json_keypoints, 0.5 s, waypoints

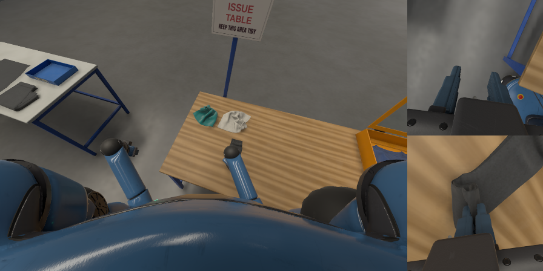R 388 -177 63, 15 -18 -97, 62 -75 24, 8. L 400 403 192, 32 15 -93, -15 -97 -21, 42. Base. Head 0 60. Camera 97 0 898, 50 0 -87, 0 -100 0
{"right": {"points": [369.9, -154.8, 179.4, 379.6, -166.2, 59.5, 396.9, -187.0, 66.1]}, "left": {"points": [361.2, 384.7, 304.1, 395.5, 373.2, 185.5, 404.8, 433.2, 198.7]}, "base": [0.0, 0.0, 0.000], "head": [0.001, 1.048]}

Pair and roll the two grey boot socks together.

{"right": {"points": [352.9, -95.3, 179.9, 370.1, -129.5, 65.3, 381.2, -152.3, 77.2]}, "left": {"points": [361.3, 384.8, 303.9, 395.5, 373.3, 185.3, 404.8, 433.3, 198.5]}, "head": [0.003, 1.046]}
